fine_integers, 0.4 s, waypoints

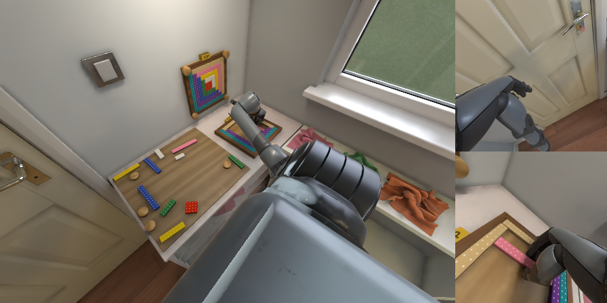R 432 -679 27, 1 3 -100, 0 -100 -3, 25, tips 16 26 124, 25 67 124, 6 67 124, -13 42 57. L 495 472 236, 0 0 -100, -100 0 0, 96, tips 17 13 122, 29 -106 123, 6 -107 125, -18 -107 121. Base. Head -50 51. Camera 99 -58 640, 40 -49 -78, -77 -64 0
43205,-67881,2664,-31077,28,-85,2456,1600,2558,12366,2532,6676,12439,560,6652,12420,-1346,4204,5748,49523,47174,23600,22208,-22211,-1,9600,1685,1263,12196,2906,-10596,12350,560,-10688,12460,-1799,-10703,12098,0,0,0,-8775,8881

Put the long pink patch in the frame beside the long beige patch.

44083,-67888,3439,-34026,290,211,2571,1701,2560,12362,2510,6749,12456,560,6753,12419,-1346,4104,6248,49525,47168,23605,22207,-22216,-1,9600,1683,1261,12196,2905,-10594,12350,560,-10686,12460,-1799,-10705,12098,-1,-1,-2,-8758,8881
